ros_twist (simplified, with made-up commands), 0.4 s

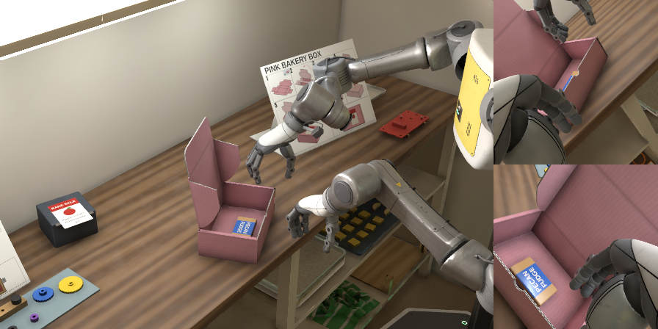R 617 81 145, -6 -3 -100, 99 15 -6, 64, tips 12 11 134, 25 91 136, 6 91 135, -11 91 131. L 514 322 132, 0 0 -100, -69 73 0, 64, tips 12 -11 133, 25 -91 135, 6 -91 136, -11 -91 131. Base. Camera 623 1549 1063, 4 -86 -52, -100 -5 2

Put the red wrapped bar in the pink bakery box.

right_twist: {linear: {x: -0.076, y: -0.236, z: 0.116}, angular: {x: 0.02, y: -0.01, z: 0.05}}
right_gripper: {position: 0.064}
right_thumb: {thumb_x: 0.000, thumb_y: 0.000, thumb_z: 0.000}
right_index: {index_x: 0.000, index_y: 0.000, index_z: 0.000}
right_middle: {middle_x: 0.000, middle_y: 0.000, middle_z: 0.000}
right_ring: {ring_x: 0.000, ring_y: 0.000, ring_z: 0.000}
left_twist: {linear: {x: 0.000, y: 0.001, z: 0.000}, angular: {x: 0.00, y: 0.00, z: 0.00}}
left_gripper: {position: 0.064}
left_thumb: {thumb_x: 0.000, thumb_y: 0.000, thumb_z: 0.000}
left_index: {index_x: 0.000, index_y: 0.000, index_z: 0.000}
left_middle: {middle_x: 0.000, middle_y: 0.000, middle_z: 0.000}
left_ring: {ring_x: 0.000, ring_y: 0.000, ring_z: 0.000}
cmd_vel: {linear: {x: 0.000, y: 0.000}, angular: {z: 0.000}}
